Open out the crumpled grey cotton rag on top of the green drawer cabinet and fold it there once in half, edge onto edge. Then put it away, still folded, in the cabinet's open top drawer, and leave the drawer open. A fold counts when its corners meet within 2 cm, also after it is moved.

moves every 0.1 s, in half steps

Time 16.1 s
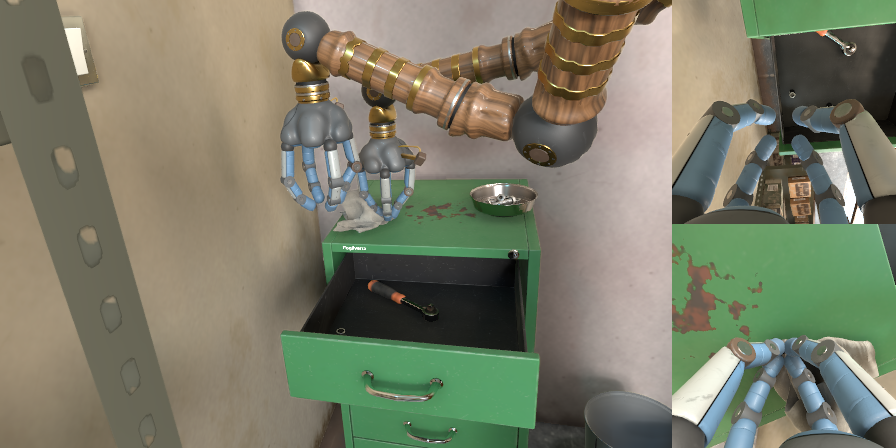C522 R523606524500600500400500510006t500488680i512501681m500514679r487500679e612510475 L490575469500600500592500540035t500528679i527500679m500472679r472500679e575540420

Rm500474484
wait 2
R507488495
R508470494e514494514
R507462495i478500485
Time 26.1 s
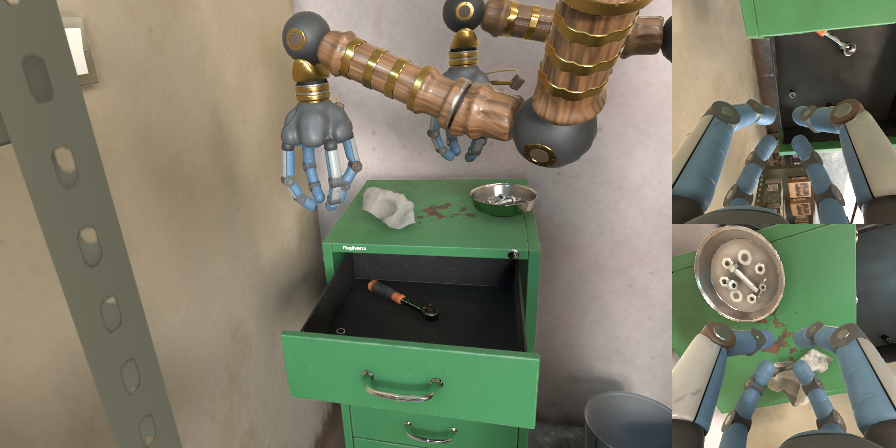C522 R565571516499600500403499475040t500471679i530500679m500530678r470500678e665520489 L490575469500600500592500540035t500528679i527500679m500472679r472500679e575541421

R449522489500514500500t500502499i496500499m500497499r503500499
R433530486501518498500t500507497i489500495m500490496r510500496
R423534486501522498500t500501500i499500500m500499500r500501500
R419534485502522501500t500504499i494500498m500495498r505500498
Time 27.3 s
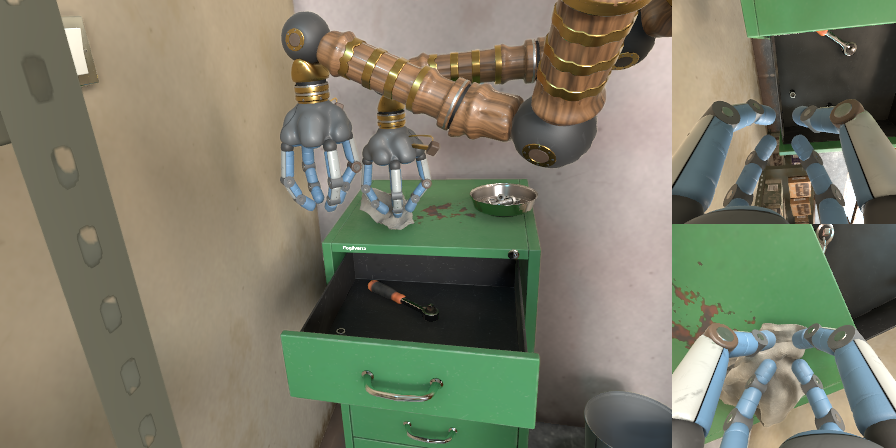C522 R527599511501600500400501506035t500473679i527500679m500527679r472500679e626517479 L490575469500600500592500540035t500528679i527500679m500472679r472500679e575540420

R500532500
R503530500
R501526498
R501514498
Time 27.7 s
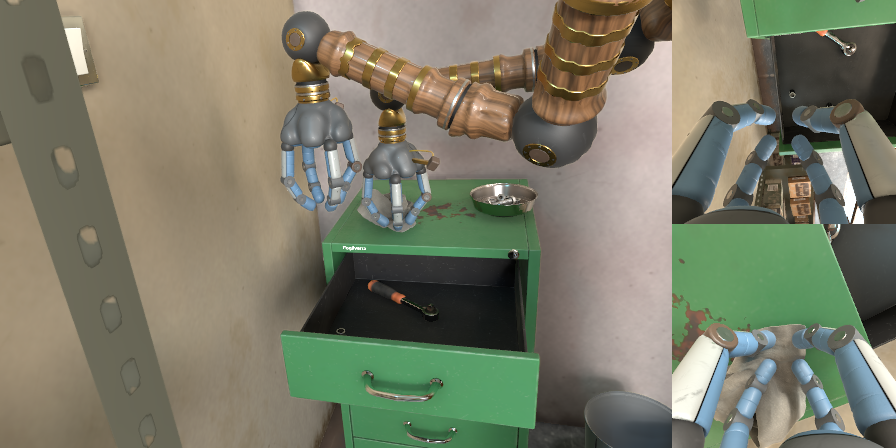C522 R527606512500600500400500506035t500473679i527500679m500527679r473500679e624519476 L490575469500600500592500540035t500528679i527500679m500472679r472500679e575540420

hold
R504502498
Ri501501500
Rt500502500i498501500m500498500r502500500
Rt500505500i496500500m500496500r505500500
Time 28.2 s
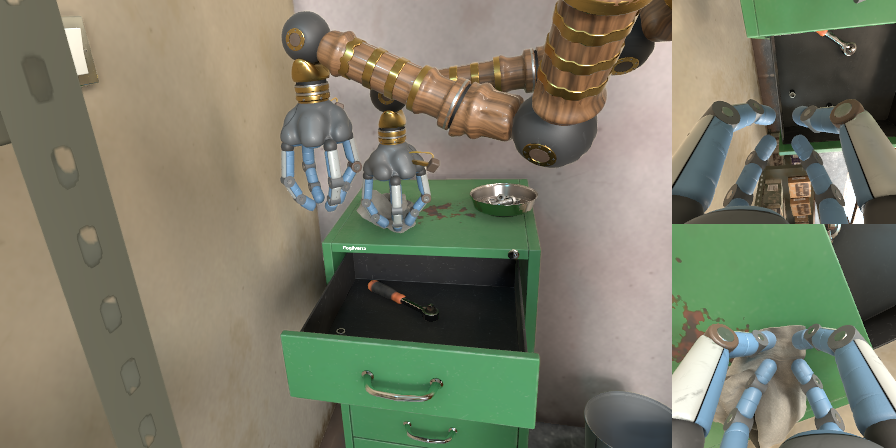C522 R527607512500600500400500506033t500474679i526500678m500526678r473500679e624519476 L490575469500600500592500540035t500528679i527500679m500472679r472500679e575540420

hold
Rt500504500i496500500m500496500r505500500
Rt500504500i496500500m500496500r505500500
Rt500504500i496500500m500496500r505500500
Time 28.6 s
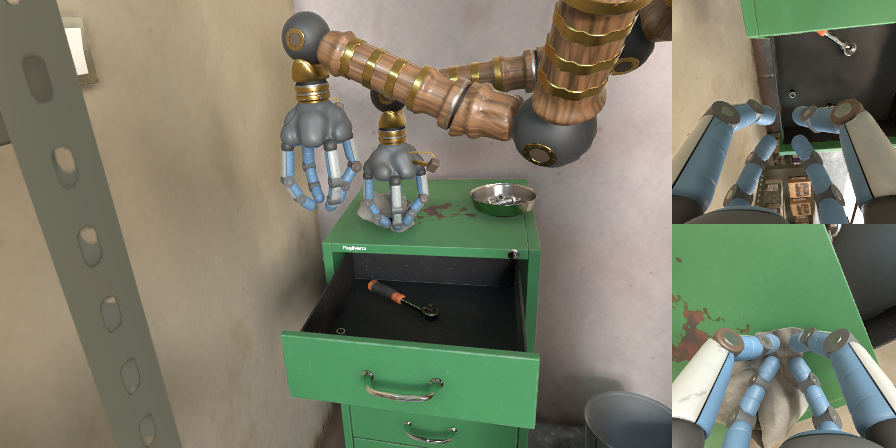C522 R527607512500600500400500506022t500480679i521500678m500522678r479500679e624519476 L490575469500600500592500540035t500528679i527500679m500472679r472500679e575540420

Rt500504500i496500500m500496500r505500500
Rt500504500i496500500m500496500r505500500
Rt500504500i496500500m500496500r505500500
Rt500504500i496500500m500496500r505500500
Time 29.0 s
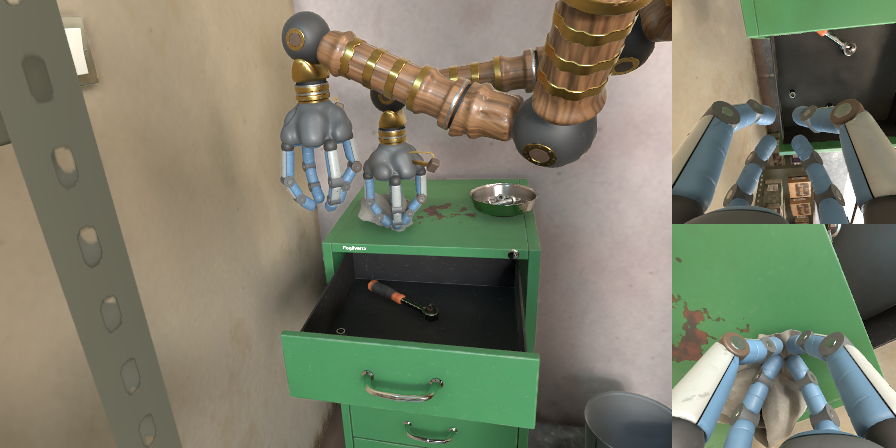C522 R527607512500600500400500506013t500485679i517500679m500518679r485500679e624519476 L490575469500600500592500540035t500528679i527500679m500472679r472500679e575540420

Rt500504500i495500500m500495500r505500500
Rt500504500i495500500m500495500r505500500
Rt500505500i495501500m500494500r506500500
Rt500505500i494501500m500499499r507500499
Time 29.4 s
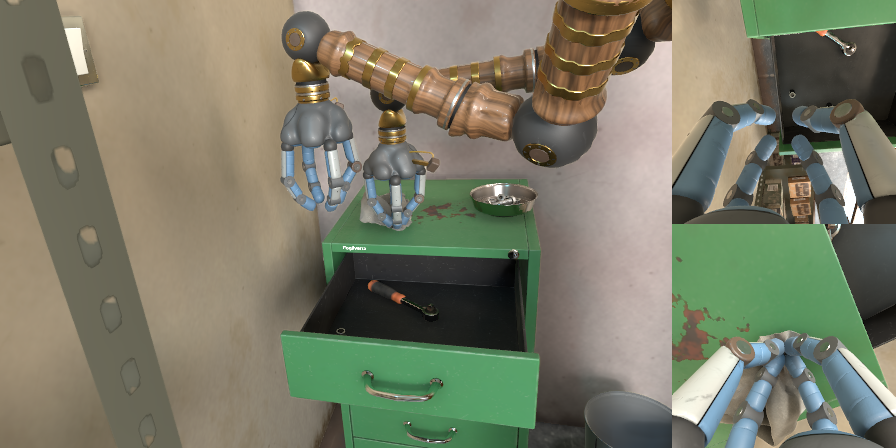C522 R527606512500600500400500506006t500488680i513500680m500514680r489500680e624519476 L490575469500600500592500540035t500528679i527500679m500472679r472500679e575540420

Rt500506499i494501499r502500499
Rt500507499i497500499
Rt500508500
Rt500507498i493499497m500495498r508498497
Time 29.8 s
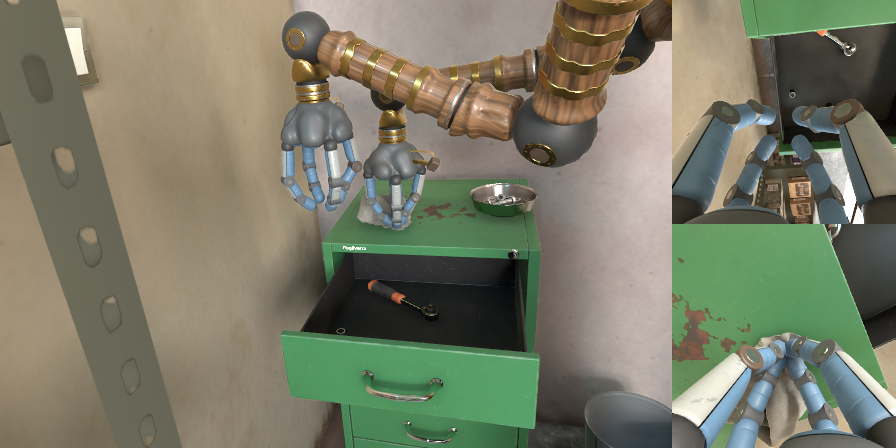C522 R527606512500600500400500506003t500493681i512502680m500516679r488502680e624519477 L490575469500600500592500540035t500528679i527500679m500472679r472500679e575540420

Rt500511492i483499491m500484492r518498491
Rt500516487i474498484m500476486r527498484
Rt500519487i471498482m500475485r529497482
hold
hold
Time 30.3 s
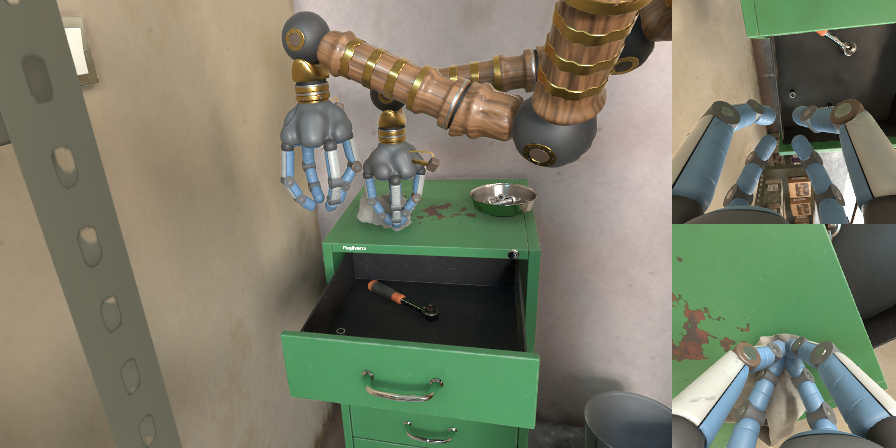C522 R527606512500600500400500506000t500492680i510501680m500511678r491501680e624519476 L490575469500600500592500540035t500528679i527500679m500472679r472500679e575540421

hold
R503480500500494500500
R505450504498486499500
R503424513498482499500e501464527
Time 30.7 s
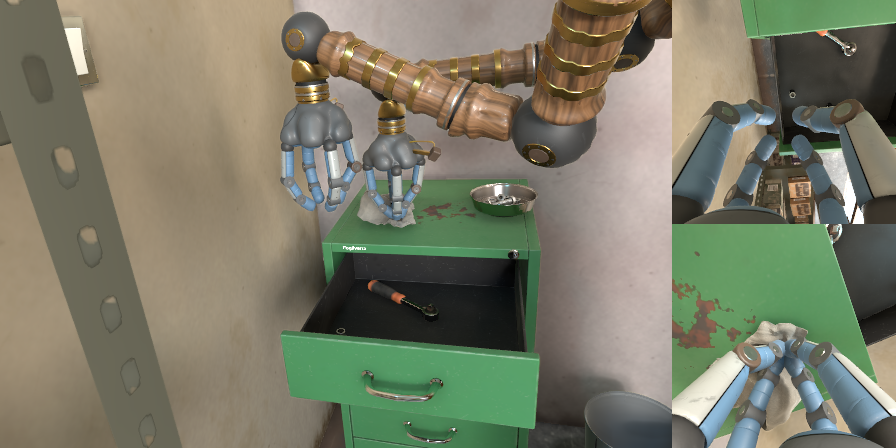C522 R527599513500600500400500499000t500492680i510501680m500511678r491501681e625518478 L490575469500600500592500540035t500528679i527500679m500472679r472500679e575540420

R502410520500484500500
R502406525500490500500
R501406530
R502408535t500520488r528499481
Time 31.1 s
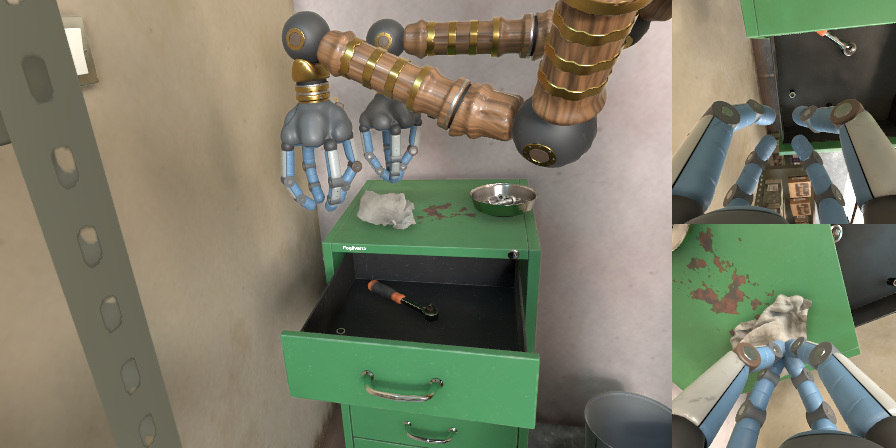C522 R527581518500600500400500493000t500492680i510501680m500511678r491501681e627510485 L490575469500600500592500540035t500528679i527500679m500472679r472500679e575540420

R502412538
R502412538e481442523
R501412540t500514491i480499488m500485491r520499487e481438523
R502412541t500507495i490500494m501495497r510500494
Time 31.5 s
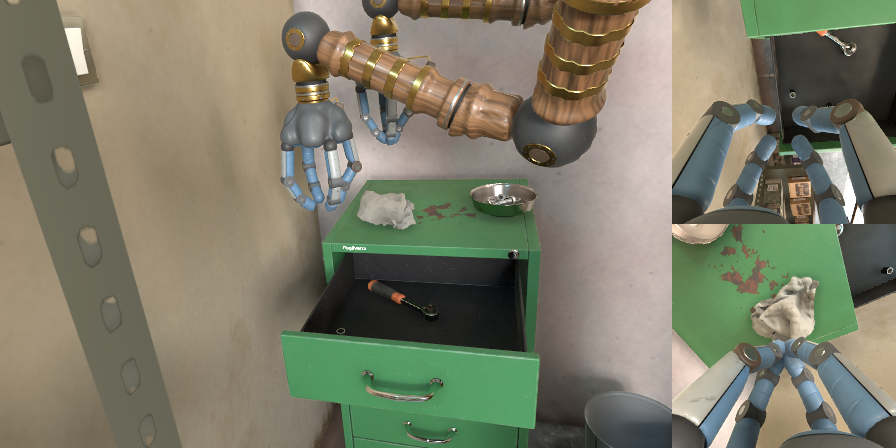C522 R527559528500600500400500493000t500491680i510501680m500511678r490501681e625498490 L490575469500600500592500540035t500528679i527500679m500472679r472500679e575540420

R501414543t500505497i493500496m501498499r507500496
R503414544m501497498
R503416544t500505497m501497498
R502420541t500505496i492501495r508500495
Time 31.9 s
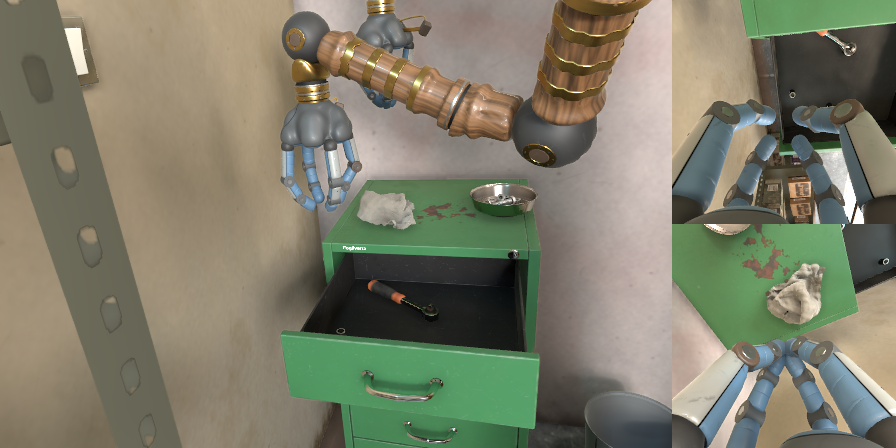C522 R527541539500600500400500493003t500490680i511501681m501513679r489501681e621486493 L490575469500600500592500540035t500528679i527500679m500472679r472500679e575540420

R501426537r508501496
R501444527i493501496r507501496
R502464517
R502482507
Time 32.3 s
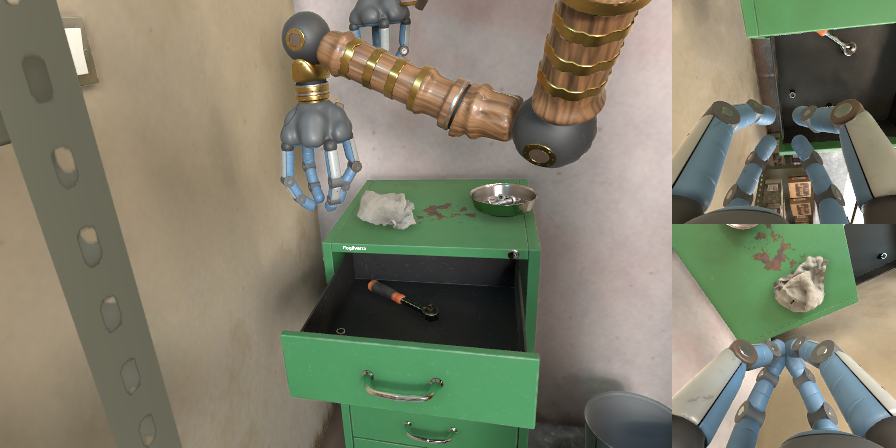C522 R527530545500600500400500493003t500490679i511501680m501513678r489502680e617476494 L490575469500600500592500540035t500528679i527500679m500472679r472500679e575541420

hold
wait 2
Rt500504497
R505498497r506501496
hold
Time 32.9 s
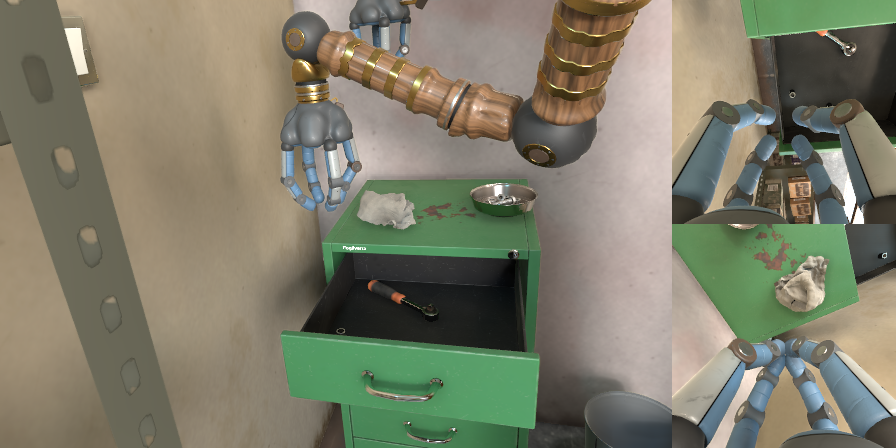C522 R527530545500600500400500493004t500490679i511501680m501513678r489502680e617476494 L490575469500600500592500540035t500528679i527500679m500472679r472500679e575540420

Ri494501496
hold
hold
R503518484500502500500t500502498i496502497m500499498r504502497
R504542470500504500500t500491500i507502500m500507500r493502500e507528498
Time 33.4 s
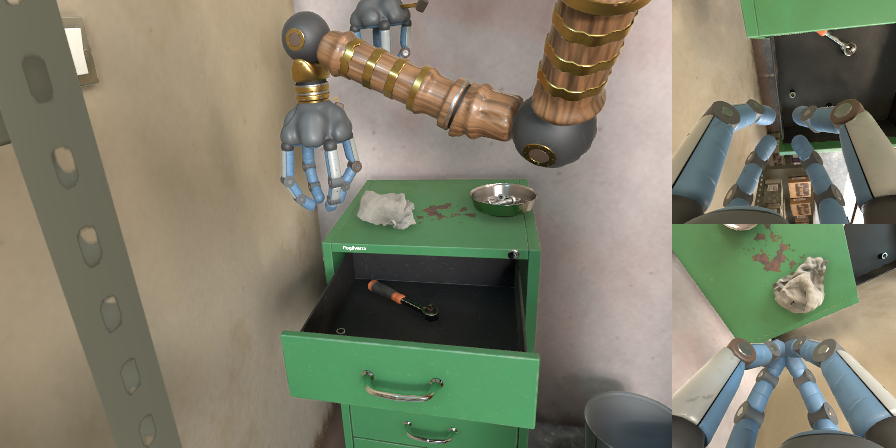C522 R527533543500600500400500494005t500490679i512502679m501514678r489502679e618477494 L490575469500600500592500540035t500528679i527500679m500472679r472500679e575540420

R508562460500506500500t500480501i518501500m500516500r481501500e515544497
R507570454500508500500t500478500i521501500m500518501r477501500
R508580447500508500500i516500500r483500500
R506580445500508500500i508499500m500507501r492499500
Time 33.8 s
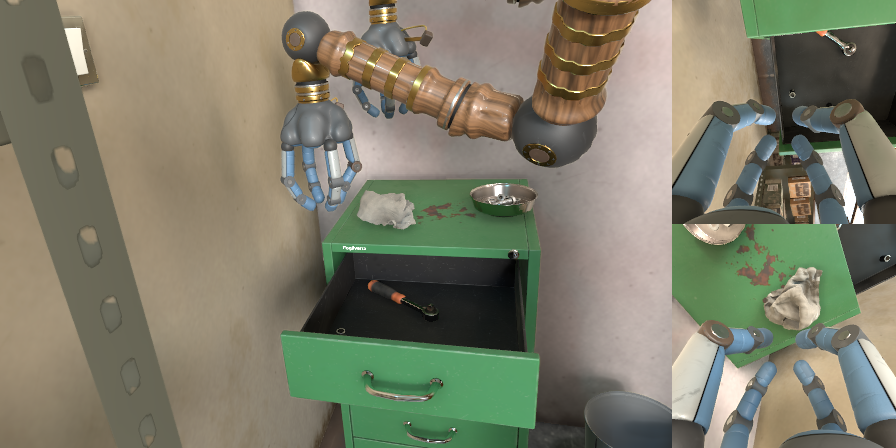C522 R528550532501600500400501500044t500468678i531503679m501531679r468503679e623490493 L490575469500600500592500540035t500528679i527500679m500472679r472500679e575540420

R506580445499508502500t500499500m500502500
R505582447499508502500i500499500r500498500
R506582445500510500500t500501500i499499500m500499500e509550479
R505582447500508500500t500501500r501499500e508546478
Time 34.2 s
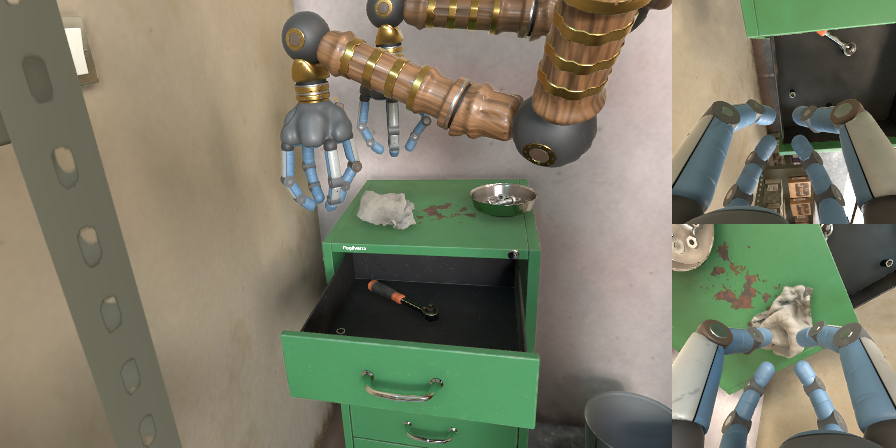C522 R529568521500600500400500507045t500467678i532501679m501532679r467501679e628504488 L490575469500600500592500540035t500528679i527500679m500472679r472500679e575540420

R504584454500506500500i499499500r501499500e504544477
R502588463t500501500
R501586474499502502500t500501500i499499500m499499500r501499500
R498582483
